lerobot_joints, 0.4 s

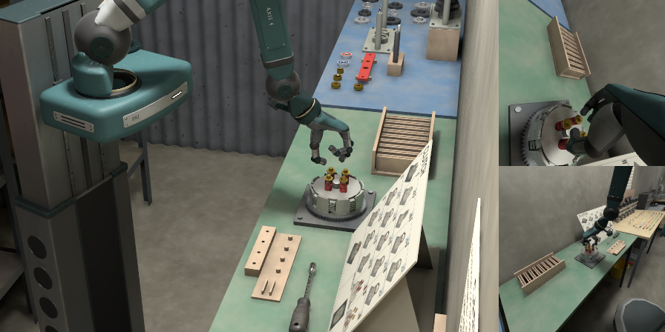R joints -41 45 124 -28 -20, 427 319 120, 17 -12 -98, 56 83 0, 17, tips 18 25 112, 17 71 116, 6 43 81. Torso joints 823. Base. Camera 1182 -1097 1041, -50 71 -50, 83 56 -2
{"j1.pos": -40.6, "j2.pos": 45.2, "j3.pos": 124.1, "j4.pos": -27.7, "j5.pos": -19.6, "grip.pos": 18, "thumb_x.pos": 17.9, "thumb_y.pos": 25.0, "thumb_z.pos": 112.4, "index_x.pos": 16.7, "index_y.pos": 71.2, "index_z.pos": 115.8, "middle_x.pos": 6.1, "middle_y.pos": 43.2, "middle_z.pos": 80.9, "t1.pos": 822.6, "forward.pos": 0.0, "left.pos": 0.0, "turn_left.pos": 0.0}

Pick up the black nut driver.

{"j1.pos": -40.6, "j2.pos": 45.2, "j3.pos": 124.1, "j4.pos": -27.7, "j5.pos": -19.6, "grip.pos": 99, "thumb_x.pos": 15.3, "thumb_y.pos": -11.7, "thumb_z.pos": 123.3, "index_x.pos": 23.4, "index_y.pos": 105.6, "index_z.pos": 124.4, "middle_x.pos": 5.9, "middle_y.pos": 101.4, "middle_z.pos": 125.4, "t1.pos": 822.6, "forward.pos": 0.0, "left.pos": 0.0, "turn_left.pos": 0.0}
